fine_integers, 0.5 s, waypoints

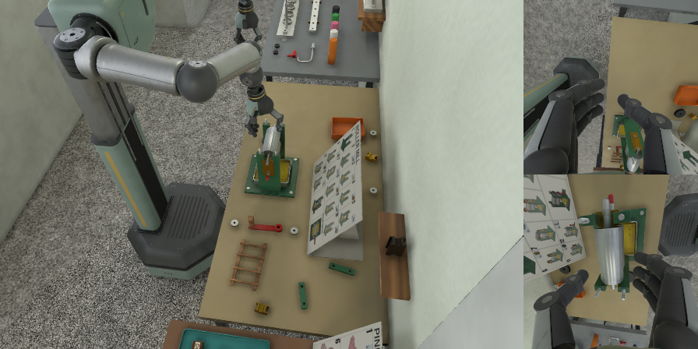R 528 -61 273, 17 -1 -98, -98 1 -17, 67, tips 0 -43 145, 23 42 147, 0 42 147, -23 42 147. L 391 367 323, 0 -1 -100, 100 0 0, 20, tips 0 20 145, 23 -18 147, 0 -18 147, -23 -18 147. Base. Camera 710 -1050 1277, -13 61 -78, 99 15 -5
52805,-6107,27273,-21245,21395,-1924,6730,0,-4321,14503,2303,4171,14695,0,4180,14683,-2303,4169,14689,39132,36732,32328,22141,22190,-120,1976,0,1954,14469,2303,-1772,14653,0,-1792,14676,-2303,-1800,14665,0,0,0

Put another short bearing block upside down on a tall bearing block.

52865,-6121,27574,-21251,21404,-1923,9006,0,-5879,14804,2303,6946,14546,0,5689,14884,-2303,6944,14540,39148,36725,32330,22145,22191,-113,1994,0,1964,14465,2303,-1784,14650,0,-1800,14671,-2303,-1740,14665,8,7,0
